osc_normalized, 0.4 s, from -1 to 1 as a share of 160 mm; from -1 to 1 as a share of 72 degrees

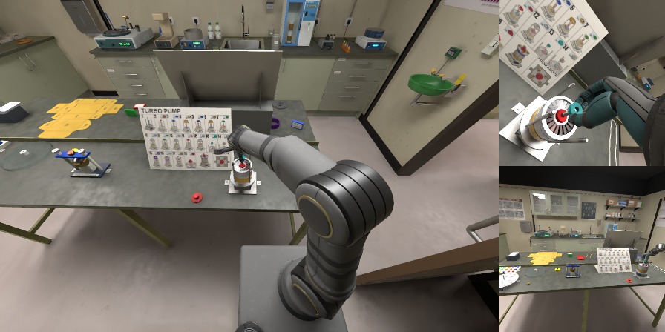R 485 192 193, 1 0 -100, 100 -3 1, 21, tips 13 20 105, 17 55 106, 3 53 105. Base. Head 0 50. Camera 16 159 689, 64 0 -77, 0 -100 0

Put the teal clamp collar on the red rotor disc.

[0.006, -0.003, -0.119, 0.000, 0.000, 0.000, 0.58, 0.000, 0.000, 0.000, 0.000, 0.000, 0.000, 0.000, 0.000, 0.000, 0.000, 0.000, 0.000, 0.000, 0.000]
